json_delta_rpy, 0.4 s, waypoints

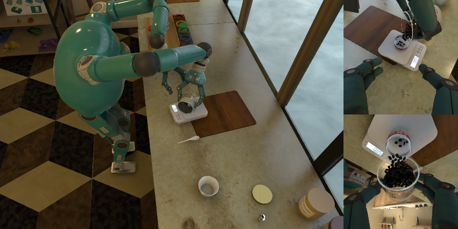R 450 -351 122, -28 -46 -84, 87 -50 -2, 62, tips 0 -43 145, 12 37 146, -12 36 146. L 413 -235 109, 37 -50 -78, -80 -60 0, 78, tips 0 48 146, 12 -47 146, -12 -46 146. Base. Camera 283 -1108 983, 7 62 -78, 99 -10 1

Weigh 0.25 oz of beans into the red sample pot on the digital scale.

{"right": {"position": {"x": -1.8, "y": -1.8, "z": 1.3}, "rotation": {"roll": -0.1, "pitch": -0.1, "yaw": 0.0}, "grip": 0.38, "thumb": {"thumb_x": 0.0, "thumb_y": 39.4, "thumb_z": -11.8}, "index": {"index_x": 0.0, "index_y": -32.1, "index_z": -9.0}, "middle": {"middle_x": 0.0, "middle_y": -32.1, "middle_z": -9.0}}, "left": {"position": {"x": -0.8, "y": -0.7, "z": 0.2}, "rotation": {"roll": 0.1, "pitch": -0.2, "yaw": -0.1}, "thumb": {"thumb_x": 0.0, "thumb_y": 0.3, "thumb_z": 0.0}, "index": {"index_x": 0.0, "index_y": -0.4, "index_z": 0.0}, "middle": {"middle_x": 0.0, "middle_y": -0.3, "middle_z": 0.0}}, "base": {"forward": -0.1, "left": -0.1, "turn_left": 0.0}}
